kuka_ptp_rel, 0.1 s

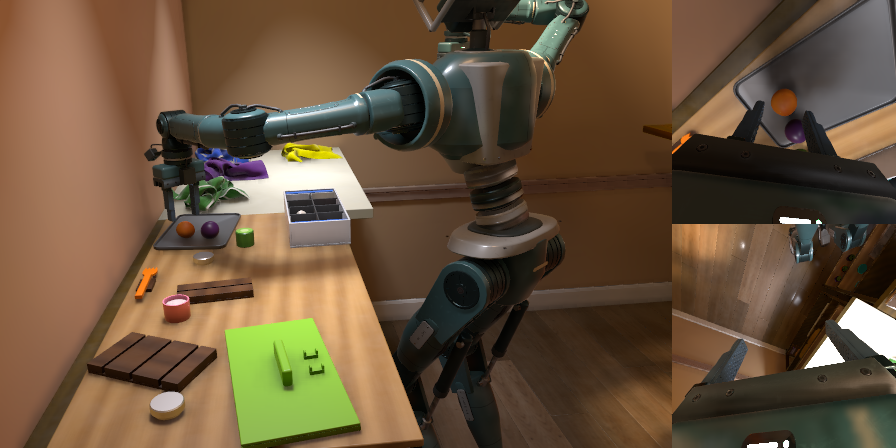R joints -1 121 29 125 -49 92 -136, 296 -293 1160, 0 0 -100, 0 100 0, 110. L joints 76 65 -78 72 -95 87 9, 494 492 921, 0 0 -100, 5 -100 0, 54. Torso joints 400. Base. Camera -722 1138 1332, 69 -65 -32, -69 -72 -2

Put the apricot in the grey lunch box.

L: PTP_REL {A1 -0.78, A2 -0.26, A3 -0.17, A4 -0.49, A5 -0.06, A6 -0.98, A7 -0.21}
